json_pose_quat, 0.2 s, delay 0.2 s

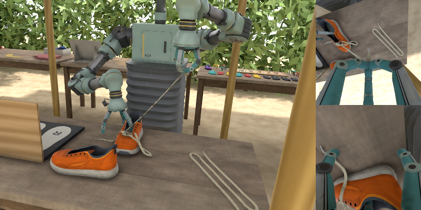R 396 -95 27, 7 15 -99, -57 81 8, 142, tips 0 -82 146, 71 41 146, -71 41 147. L 548 210 354, 0 0 -100, -25 97 0, 0, tips 0 7 134, 6 -4 135, -6 -3 133. Base. Camera 1478 313 535, -93 -19 -32, -22 97 5
{"right": {"position": [0.396, -0.095, 0.027], "rotation": [0.057, -0.298, 0.951, 0.062], "gripper": 0.142, "thumb": [0.000, -0.082, 0.146], "index": [0.071, 0.041, 0.146], "middle": [-0.071, 0.041, 0.147]}, "left": {"position": [0.548, 0.210, 0.354], "rotation": [0.002, 0.127, -0.992, 0.002], "gripper": 0.000, "thumb": [0.000, 0.007, 0.134], "index": [0.006, -0.004, 0.135], "middle": [-0.006, -0.003, 0.133]}, "base": [0.000, 0.000, 0.000]}

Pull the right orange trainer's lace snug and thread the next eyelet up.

{"right": {"position": [0.396, -0.096, 0.026], "rotation": [0.055, -0.297, 0.951, 0.059], "middle": [-0.070, 0.038, 0.149]}, "left": {"position": [0.549, 0.215, 0.361], "thumb": [0.000, 0.001, 0.129], "index": [-0.002, 0.001, 0.128], "middle": [0.000, 0.000, 0.128]}}
